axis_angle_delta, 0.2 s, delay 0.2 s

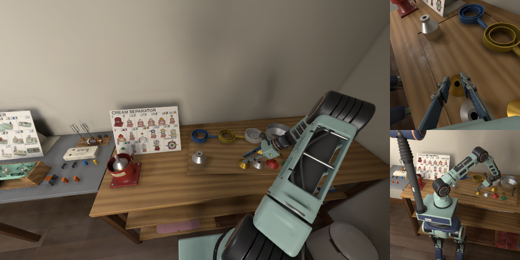R 480 -234 71, 22 55 -81, 93 -37 0, 32. Base. Camera 3 126 760, 74 -8 -67, -11 -99 0

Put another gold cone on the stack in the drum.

position: 0.0 -0.3 -1.3; rotation: -0.70 -0.01 -0.72 0.2; gripper: 3.2
base: 0.0 0.0 0.0
